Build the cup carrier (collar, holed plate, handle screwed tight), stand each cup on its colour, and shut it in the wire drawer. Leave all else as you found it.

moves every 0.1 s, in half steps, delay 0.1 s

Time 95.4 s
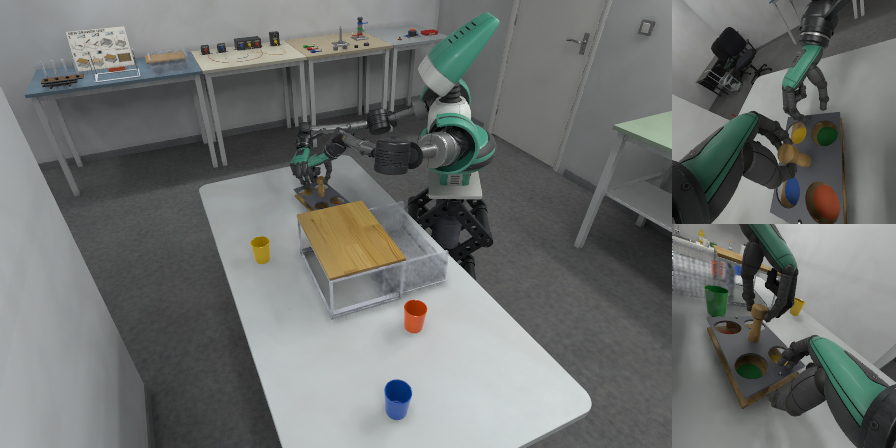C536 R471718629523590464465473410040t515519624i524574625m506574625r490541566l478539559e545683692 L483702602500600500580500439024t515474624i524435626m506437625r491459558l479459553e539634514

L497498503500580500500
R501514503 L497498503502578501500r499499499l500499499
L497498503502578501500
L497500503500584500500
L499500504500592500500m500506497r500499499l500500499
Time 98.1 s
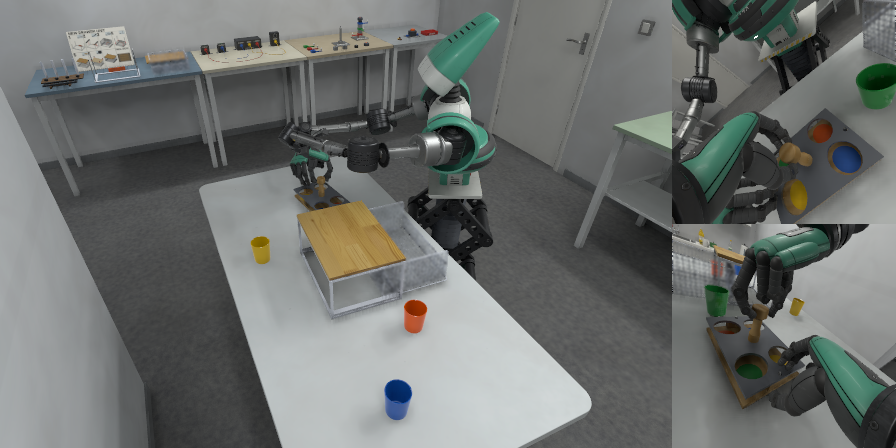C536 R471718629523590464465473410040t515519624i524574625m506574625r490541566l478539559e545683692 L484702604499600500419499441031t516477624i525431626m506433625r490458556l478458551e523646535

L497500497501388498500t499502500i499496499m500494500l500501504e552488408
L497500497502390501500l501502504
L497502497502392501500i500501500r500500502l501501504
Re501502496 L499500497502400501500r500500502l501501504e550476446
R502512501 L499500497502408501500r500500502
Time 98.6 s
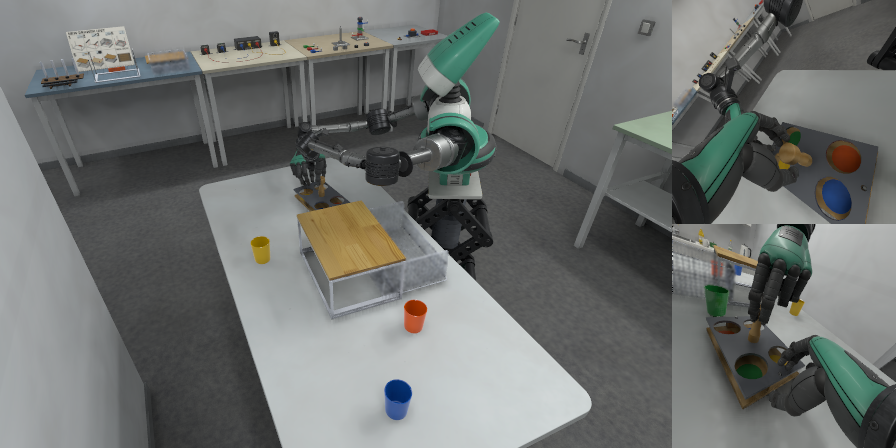C536 R471718629523590464465473410040t515519624i524574625m506574625r490541566l478539559e545684692 L483702603500600500505500400040t515481624i524425625m506425625r490460563l479461557e536642516

L501500498502414501500r500500502
R502514501 L501502498501418498500r500500502l500500501
L500502500501420498500r500500502e505492498
L500500500500418500500e492518503
L498500499500412500500
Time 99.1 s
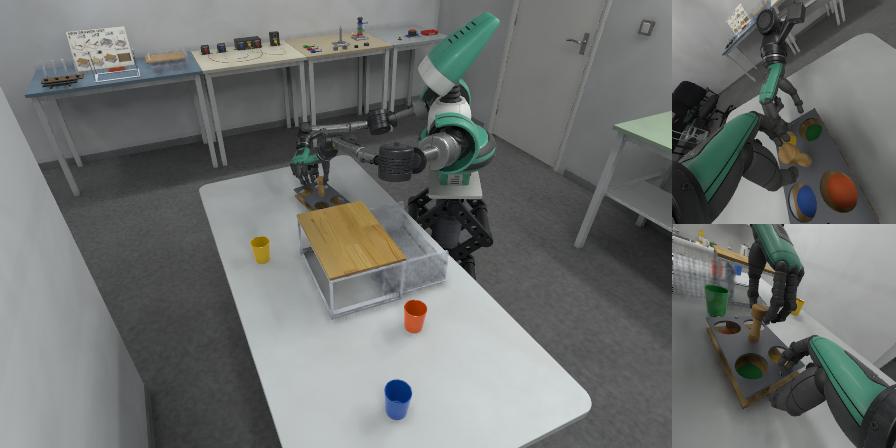C536 R471718629523590464465473410040t515519624i524574625m506575625r490541566l478539559e545683692 L483702602501600500578500438040t515481624i524426626m506425625r490460566l479461560e540639512

L497500497500404500500
L499502497498396499500
Rm500499501 L500502500498390499500
L500502500498388499500
Re500502500 L500500500498390499500e446480597
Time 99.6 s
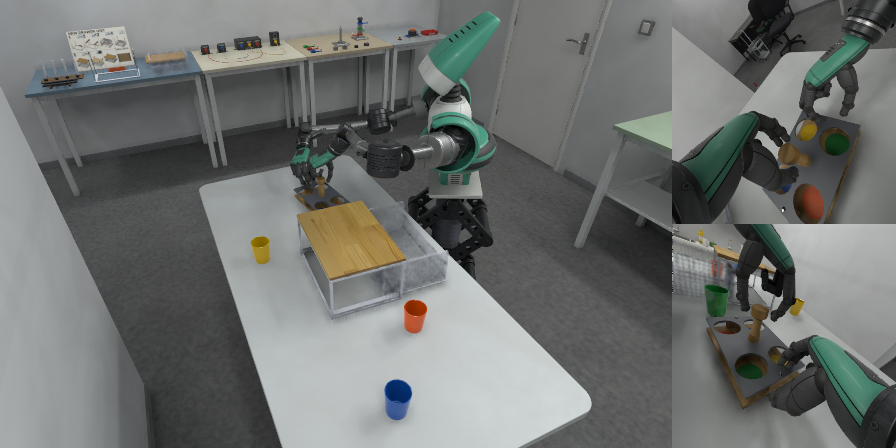C536 R471718629523590464465473410040t515519624i524574625m506575625r490541566l478539559e545683692 L484702602500600501596500527040t515481624i524426626m506425625r490460566l479461560e529638526

L500500500498390499500
L500500500496388499500e463492597
L504502501498390495500e474476597
L502500501499422497500e489468569
L500498500498464499500
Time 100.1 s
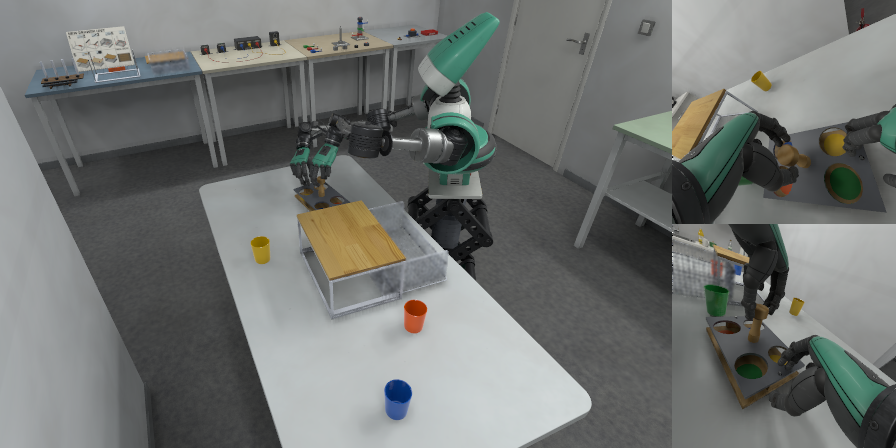C536 R471718629523590464465473410040t515519624i524574625m507575625r490541566l478539559e545683692 L484702602500600501541499591040t515481624i524426626m506425625r490460566l479461560e521632549

R503514499
L500500500
Lt500499500i500502500m500501500
Rm499498501 L500500500t500495500i500506500m500505500
L502500501
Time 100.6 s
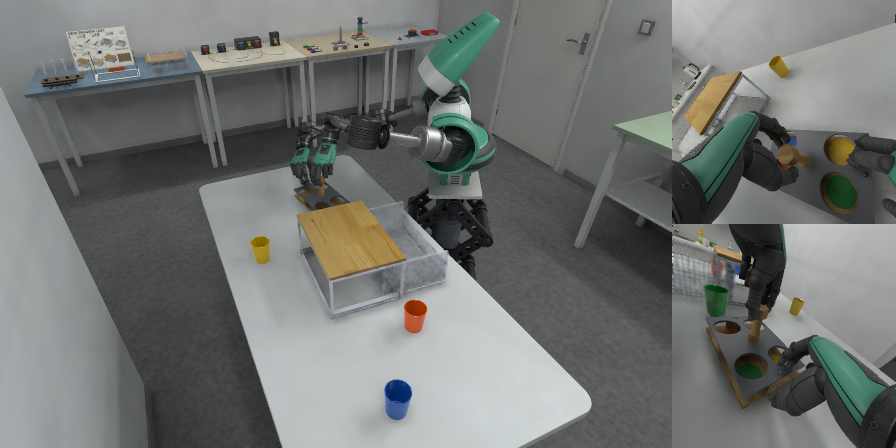C536 R471718629523590464465473410040t515519624i524574625m507575625r490541566l478539559e545684692 L484702602500600500534500594037t515479624i524428626m506427625r490460566l479461560e520632550

Lt500495500i500506500m500505500
L500500500500502500500t500496500i500506500m500505500
L498502499500504500500t500496500i500506500
L498502499500506500500t500501500i500501499m500505500
L500500500501516498500m500505500
